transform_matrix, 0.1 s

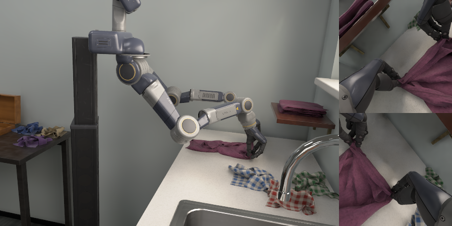R 613 -209 942, -21 4 -98, 97 -14 -21, 0, tips 15 40 125, 22 53 126, 4 51 126, -12 47 121, -28 49 109. L 700 -31 947, 10 -9 -99, -76 63 -14, 0, tips 14 -39 126, 22 -52 126, 5 -53 126, -13 -47 122, -28 -49 110. Base. Camera 12 -1367 1442, 18 95 -25, 98 -18 5
right matrix: 0.144 0.968 -0.208 0.613 0.989 -0.140 0.038 -0.209 0.008 -0.211 -0.977 0.942; gripper: 0.000; thumb: 0.015 0.040 0.125; index: 0.022 0.053 0.126; middle: 0.004 0.051 0.126; ring: -0.012 0.047 0.121; little: -0.028 0.049 0.109
left matrix: -0.636 -0.764 0.104 0.700 -0.771 0.630 -0.090 -0.031 0.004 -0.138 -0.990 0.947; gripper: 0.000; thumb: 0.014 -0.039 0.126; index: 0.022 -0.052 0.126; middle: 0.005 -0.053 0.126; ring: -0.013 -0.047 0.122; little: -0.028 -0.049 0.110
base: 0.000 0.000 0.000

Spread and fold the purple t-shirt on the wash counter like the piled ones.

right matrix: 0.145 0.960 -0.239 0.618 0.989 -0.139 0.040 -0.211 0.005 -0.243 -0.970 0.935; thumb: 0.021 0.081 0.101; index: 0.018 0.027 0.114; middle: 0.005 0.039 0.119; ring: -0.012 0.047 0.122
left matrix: -0.636 -0.765 0.106 0.706 -0.772 0.629 -0.090 -0.032 0.003 -0.139 -0.990 0.939; thumb: 0.021 -0.084 0.101; index: 0.018 -0.027 0.113; middle: 0.005 -0.039 0.119; ring: -0.013 -0.048 0.122; little: -0.028 -0.050 0.109
